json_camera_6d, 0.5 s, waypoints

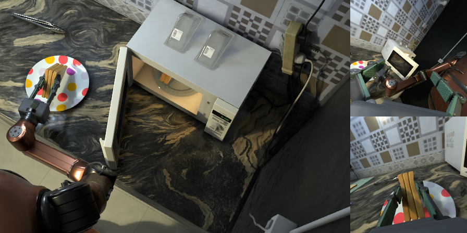R -471 -144 1648, 26 -82 52, 96 28 -4, 36. L -677 4 1261, 94 -23 24, 33 72 -61, 138. Camera 1601, 7 -38 -92
{"right": {"position": [-0.471, -0.144, 1.648], "rotation": [0.111, -0.508, -0.854, 0.960, 0.277, -0.040], "gripper": 0.036}, "left": {"position": [-0.677, 0.004, 1.261], "rotation": [0.032, -0.655, -0.755, 0.326, 0.721, -0.611], "gripper": 0.138}}

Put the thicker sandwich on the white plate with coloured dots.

{"right": {"position": [-0.472, -0.136, 1.676], "rotation": [0.111, -0.511, -0.853, 0.960, 0.276, -0.040], "gripper": 0.035}, "left": {"position": [-0.677, 0.004, 1.261], "rotation": [0.033, -0.655, -0.755, 0.326, 0.721, -0.611], "gripper": 0.138}}
